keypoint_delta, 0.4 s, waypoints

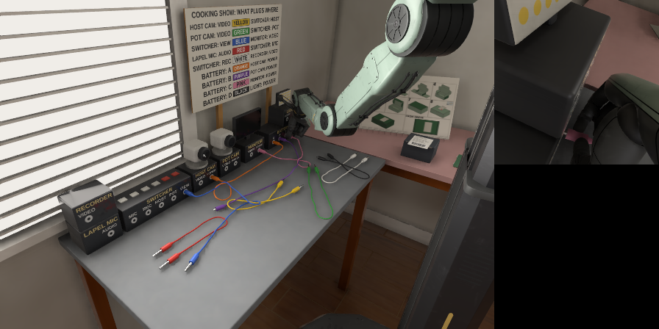R 203 614 1375, -37 93 5, 61 21 77, 0, tips 15 43 128, 24 67 132, 8 55 75, -14 52 67. Base. Camera 635, 0 48 88, 100 -1 0

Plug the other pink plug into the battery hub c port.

R491499502500500500500500500t510522487i505478485m500500500r500500500
